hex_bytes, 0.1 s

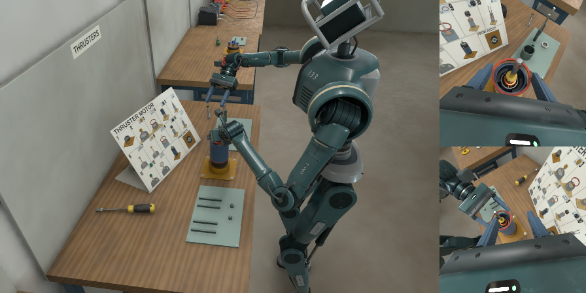R -19 696 1239, -40 60 -70, -87 0 49, 60. L -1 807 1147, -23 63 74, 96 0 29, 82. Base. Camera 990, 0 60 80, 100 0 0

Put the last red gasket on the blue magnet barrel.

80080080080080080074B7DD80482B800800800468800800800
